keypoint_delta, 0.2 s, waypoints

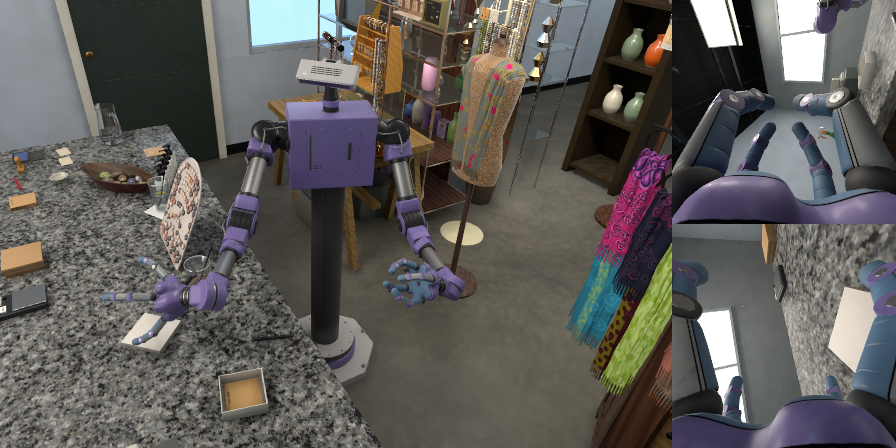R -581 1067 1115, -92 31 23, 4 67 -74, 195, tips 0 -124 170, 124 0 170, 0 124 170, -124 0 170. L 216 1022 1178, -81 -43 -41, -58 71 40, 44, tips 0 32 179, 31 0 178, 0 -32 179, -32 0 179. Camera 1209, 2 57 82, 100 -3 0

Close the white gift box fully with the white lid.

R500509499499500500500500500t500500501i499500500m500499500r500499500 L500500500497503502503497498t500500500i500500500m500499500r500500500
